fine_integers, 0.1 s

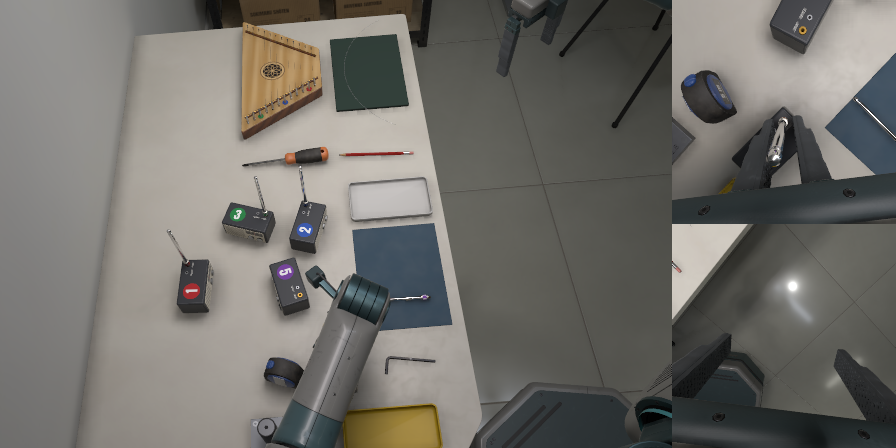R 721 -333 213, 0 0 -100, 0 -100 0, 128. L 540 345 72, 22 5 -97, 26 -97 1, 23. Camera 228 550 1126, 41 -30 -86, -64 -77 -4
72065,-33334,21269,31399,-11,-33,12800,54012,34509,7238,-30721,-4024,-3481,2262

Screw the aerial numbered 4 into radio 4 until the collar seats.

72058,-33328,21257,31407,-11,-18,12800,54270,34195,7231,-27635,-12414,-3170,2261
